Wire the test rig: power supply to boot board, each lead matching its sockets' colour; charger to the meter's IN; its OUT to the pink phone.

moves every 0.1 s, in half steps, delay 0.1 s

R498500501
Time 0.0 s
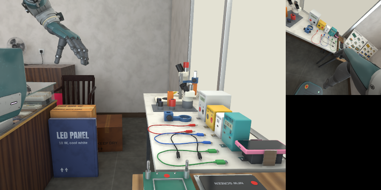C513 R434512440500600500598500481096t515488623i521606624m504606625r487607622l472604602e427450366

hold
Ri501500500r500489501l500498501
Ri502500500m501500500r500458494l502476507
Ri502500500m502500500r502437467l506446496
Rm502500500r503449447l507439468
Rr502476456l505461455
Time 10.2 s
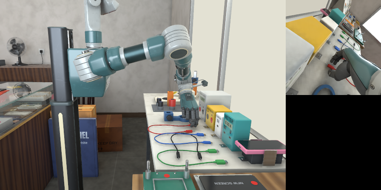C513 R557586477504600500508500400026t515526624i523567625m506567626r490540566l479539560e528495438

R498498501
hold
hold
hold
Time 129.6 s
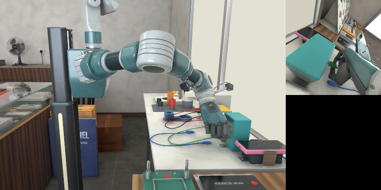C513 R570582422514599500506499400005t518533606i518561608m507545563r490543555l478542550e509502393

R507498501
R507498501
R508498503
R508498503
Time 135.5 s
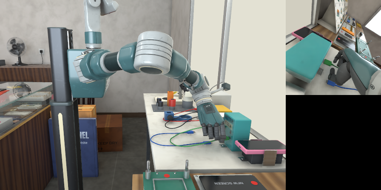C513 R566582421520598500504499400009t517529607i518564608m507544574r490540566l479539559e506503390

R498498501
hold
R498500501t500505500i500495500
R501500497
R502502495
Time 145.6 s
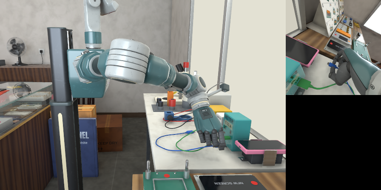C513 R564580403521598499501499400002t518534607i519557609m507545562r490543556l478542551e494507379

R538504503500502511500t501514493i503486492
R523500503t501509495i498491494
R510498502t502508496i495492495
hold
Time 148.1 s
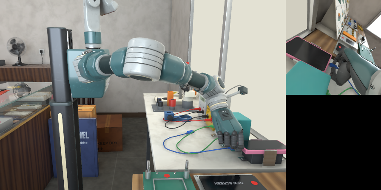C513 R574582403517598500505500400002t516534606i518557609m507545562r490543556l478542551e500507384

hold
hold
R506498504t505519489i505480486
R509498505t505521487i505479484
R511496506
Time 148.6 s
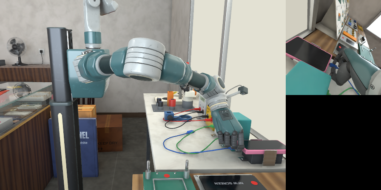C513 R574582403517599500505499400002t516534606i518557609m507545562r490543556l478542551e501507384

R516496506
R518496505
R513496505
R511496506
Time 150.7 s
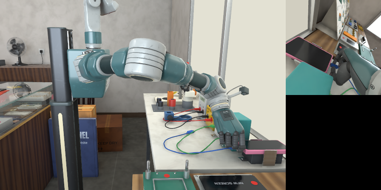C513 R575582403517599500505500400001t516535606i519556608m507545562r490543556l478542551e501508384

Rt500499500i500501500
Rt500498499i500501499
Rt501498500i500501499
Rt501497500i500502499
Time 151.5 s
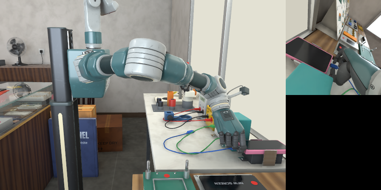C513 R575582403517599500505500400008t517530606i518561608m507545563r490543556l478541551e501508384

R505494507m500498507r500499505l500499503
Ri500501500m500499507r500499503l501499505
R494498501m500500505r500500502
R491498500m500500502r500501504l500500503
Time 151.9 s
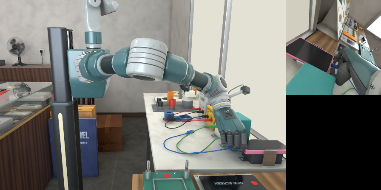C513 R575581404517599500505500400006t517532606i518562608m507543572r490541561l478540557e502507385

R487500499499500498500m500500502r500501504l500500502
R478500501r500500502
R472502501498500496500r500499501
R471500499500500496500r500499501l501500501
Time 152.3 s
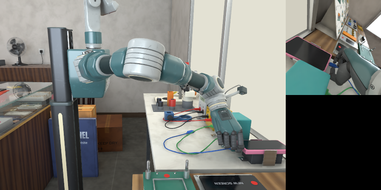C513 R571582403519598500505499400006t517532606i518562608m507543574r490541564l478540558e499508383

R474502500
R478502501501502497500r500499501
R483502501l500499501
Rr500500501
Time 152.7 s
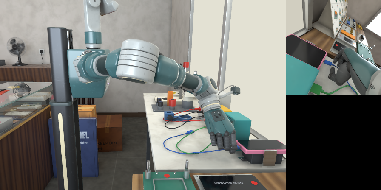C513 R568582403521598500504499400006t517532606i518562608m507543574r490540566l479539559e496508380

hold
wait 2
R500500500t500502500i500498500
R503500497i500498499l500500499
Rt501507497i501493497m500501498r500500498l500501498
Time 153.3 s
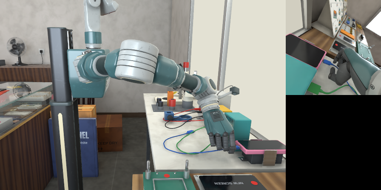C513 R568582403520598500504500400005t517532606i518562608m507543574r490540566l479539560e496509380

Rt500502500i500499500m500501501r500499500l501500500
Rt501505498i501495498m500500499r500500499l501500499
Rt500498502i500500502m500500502r500500501l500500501
Rt499501501i500497501
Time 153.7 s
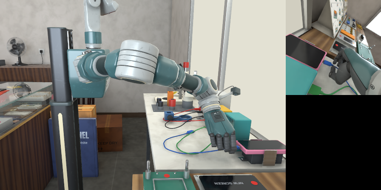C513 R568583402520598500504500400000t518537605i519557606m507543573r490540565l479539559e496509380

Rt499501502i500497502
Rt500503500i501495500
Rt500504500i500495500
Rt500500499i500499499
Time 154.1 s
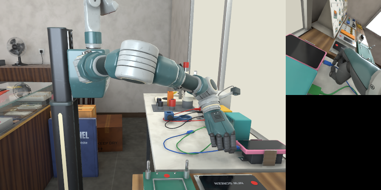C513 R568582402520598500504500400000t517538607i519554609m507544574r490540566l478539560e496509380

Rt501507496i501493496m500500498r500500498l501500498
Rt502514491i503487491m500500497r500500497
Rt503518489i504484489m500500497l501500497
Rm500500497r500500497
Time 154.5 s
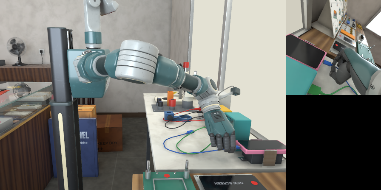C513 R568582402520598500504500400000t518539606i519552607m507544571r490540563l479539557e496509380

R502498504t502512493i503489493m500500497r500500497l501500497
R506498504t501509495i502491495m500500497r500500497
R509496505t501506497i501494497m500500497r500500497l500500498
R512494508t501504498i501496498r500501499l500501499
R513494510m499500500l500501500
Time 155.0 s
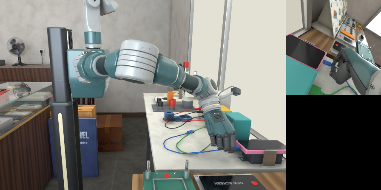C513 R568582402520598500504499400000t517539606i519553608m507544568r490540560l479539554e497509381

R515494509m499500502r499501501l500500501
R513496505r499500502
R515496504499498498500t502506497i501494496m500500501l500500501
R516496506
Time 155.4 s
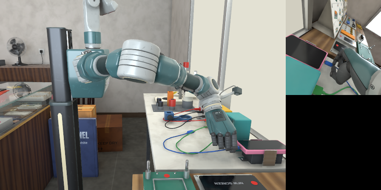C513 R569582403520598500503499400000t516539606i519554608m506544569r490541561l479540555e498509381

Rt503507497i502492496r500501500
hold
Rt503508496i502491495m500500499r500501499l500500499
hold
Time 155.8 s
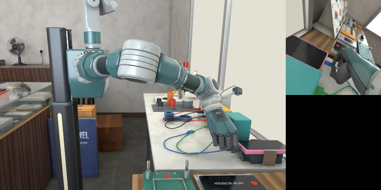C513 R570582403520598500504499400000t517539607i521554609m506544569r490541561l478540556e498509382

R511494506t502507496
R504494505t501502498i499496497m500500502r500500502l501500502
R502494505t500497499i498503498m500500505r500498503l501499504
R501496506t500494500i498506499m500500506r500499505
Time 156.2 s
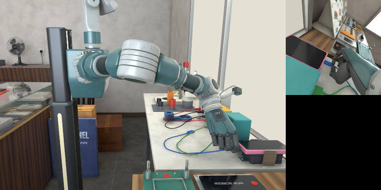C513 R570582403520598500504499400000t517539606i521554608m506544569r490541562l478540556e497509381

R500496504i498507500r500499503
Rt500495501i498506501r500500502l500500501
Rt500499500l500500501
hold
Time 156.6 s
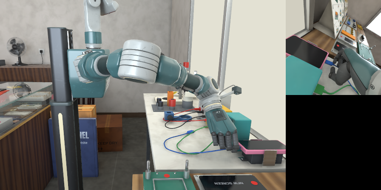C513 R570582404521598500505499400005t517533606i518562608m506544574r490540566l479539559e497508381

Ri500499500
Ri500498500
hold
R496500502
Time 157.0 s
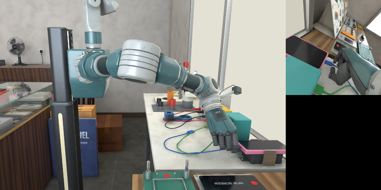C513 R570582403520598500504499400004t517533606i518561608m506544574r490540566l478539560e497508381

hold
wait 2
R496498500i500499499
Rt501503499i501496498m500500499r500500499l500500499
R497498499t500501500i500498500m500500499r500501500l501500500
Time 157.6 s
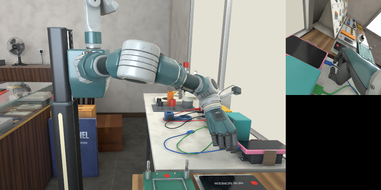C513 R569582403520598500504499400003t518534606i518560607m506544574r490540566l478539559e496509381

Rt500504501i500496501m500500501r500500501
Rt500503501i500496501m500500501r500500501
Ri501495500
Rt500502500i501495500
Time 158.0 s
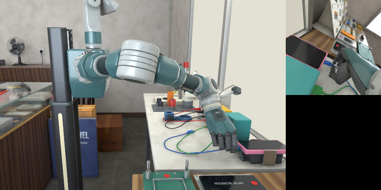C513 R569582403520598500504499400000t518537607i518556608m506543574r490540566l479539560e496509381

Rt500502500i501495500
Rt500502498i500496498r500500499
Rt500504497i500495497m500500498r500500498l500500498
Ri501495497m500500497r500500497
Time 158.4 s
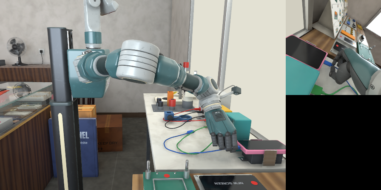C513 R569582403520598500504499400000t518537607i519553608m506543574r490540566l479539560e496509381

hold
R500498504m500500498l500501499
R503498507r500501499
R508498508
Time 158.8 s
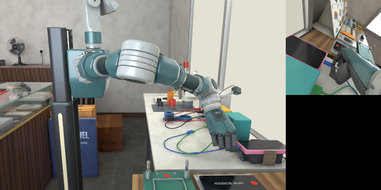C513 R569582403520598500504499400000t517537606i519553608m506544571r490540563l479540557e497509381

R511498506
R513496505
R515496504t502505498i501494497m500500499r500500499l500500499
hold
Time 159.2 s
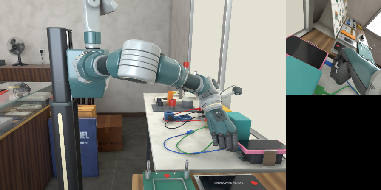C513 R570582403520598500504499400000t516538606i519553608m506544571r490541563l479540557e498509382

Rt502507497i501493496m500500498
hold
Rt502508496i501492495r500500498l501500499
Rm500500499
R506496504t502505497i501496497m500500501r499500500l501500500
R502496504t502499499i500502499m500500502r500500502l500500502
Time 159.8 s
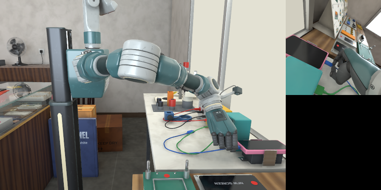C513 R570582403520598500504499400000t516538606i519553608m507544569r490541561l479540555e498509382

R499498503t501496500i499507500m500499504r500500504l500498503
Rt501495501i499507500r500501503l500499503
Rt500495501i499507500m500500502r500500502
Rm500501502r500500502l500500501
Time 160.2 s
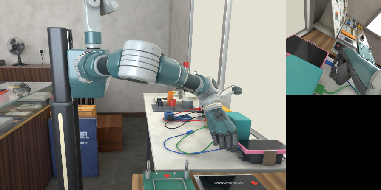C513 R570582404521598500505499400001t517534606i518559608m507543572r490541564l479539558e498509381

Rt500499500i500501500l500500501
Ri500499500
hold
R496498502
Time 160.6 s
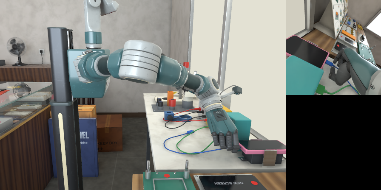C513 R570582404520598500504499400005t517533606i518561608m507544574r490541566l478539560e498509381

R494488501t500494501i499506500
R487472501t500493500i499507500
R478462520500494500500
R469464553500486500500e496480502
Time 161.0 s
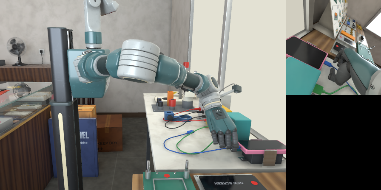C513 R569579404521598500505499400013t517527607i517567608m507544574r490541566l478539560e495507380

R464474581500478500500e506482508
R465488594498476501500
R466500598500474500500
R467504600500474500500
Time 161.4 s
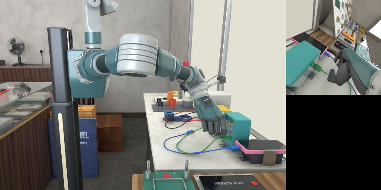C513 R561574423520598504522499402015t517526606i517568608m507544574r490541566l478539560e499504383

R465506598500472500500
R465510598500472500500
R466514598501474502500e543492542
R466518598501474502500
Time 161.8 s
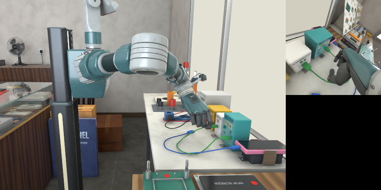C513 R555576440520598507539499408015t517526606i517568608m507544574r490541566l478539560e507504391

R471524585500478500500
R477536562500486500500
R485538540
R493532523502498499500
